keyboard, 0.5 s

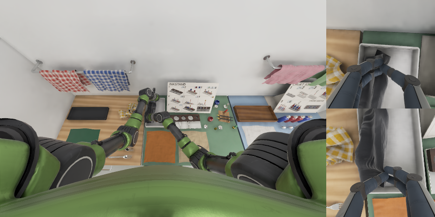R -94 882 358, -11 94 32, 99 12 0, 0, tips 0 8 139, 12 16 145, -12 17 145. L -84 882 539, -11 94 33, 99 12 -1, 0, tips 0 7 141, 12 -3 144, -12 -2 144. Base. Head 0 63. Camera 959, 0 89 46, 100 0 0

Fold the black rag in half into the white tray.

R> d18 f11 j2 L> d18 f12 j1
